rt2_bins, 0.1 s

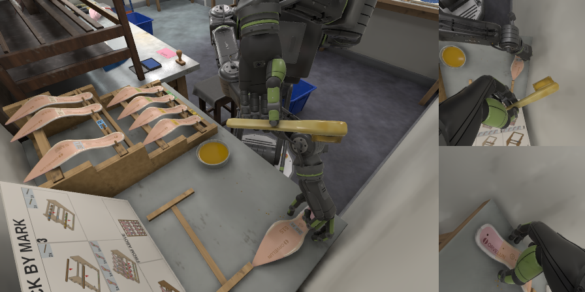R 651 143 822, 32 -26 -91, 59 81 -2, 64, tips 15 7 124, 24 86 125, 6 86 125, -10 40 66, -22 39 59. L 652 6 1157, 92 18 -36, 38 -12 92, 3, tips 16 -41 122, 21 -58 126, 4 -61 125, -13 -61 120, -27 -65 110. Base. Camera 924 -16 1387, -65 -16 -75, -23 97 -1

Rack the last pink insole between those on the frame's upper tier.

0 128 128 128 128 128 128 120 130 139 128 126 119 128 126 121 128 128 128 128 128 128 128 128 128 128 128 128 128 255 128 128 128 128 128 128 128 128 128 128 128 128 128 128 128 128 128 128
